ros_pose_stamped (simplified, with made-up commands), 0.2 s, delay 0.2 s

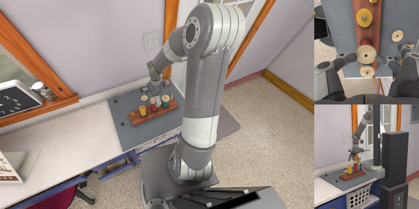R 519 23 960, 0 5 -100, 100 10 0, 48, tips 0 -38 160, 30 95 176, 0 33 160, -30 96 176. Base. Head -15 56. Camera 9 139 1662, 55 -14 -82, -25 -97 0
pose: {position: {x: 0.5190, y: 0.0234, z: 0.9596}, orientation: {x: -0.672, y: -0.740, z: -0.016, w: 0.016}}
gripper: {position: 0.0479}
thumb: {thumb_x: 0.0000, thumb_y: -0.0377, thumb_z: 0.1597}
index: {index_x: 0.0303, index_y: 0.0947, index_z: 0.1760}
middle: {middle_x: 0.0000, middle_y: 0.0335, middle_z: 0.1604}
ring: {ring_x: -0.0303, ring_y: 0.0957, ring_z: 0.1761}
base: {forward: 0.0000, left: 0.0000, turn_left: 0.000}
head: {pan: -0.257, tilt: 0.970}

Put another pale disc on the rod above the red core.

pose: {position: {x: 0.5191, y: 0.0240, z: 0.9519}, orientation: {x: -0.672, y: -0.740, z: -0.017, w: 0.015}}
gripper: {position: 0.0329}
thumb: {thumb_x: 0.0000, thumb_y: -0.0308, thumb_z: 0.1567}
index: {index_x: 0.0303, index_y: 0.0943, index_z: 0.1762}
middle: {middle_x: 0.0000, middle_y: 0.0242, middle_z: 0.1571}
ring: {ring_x: -0.0303, ring_y: 0.0953, ring_z: 0.1763}
head: {pan: -0.255, tilt: 0.970}
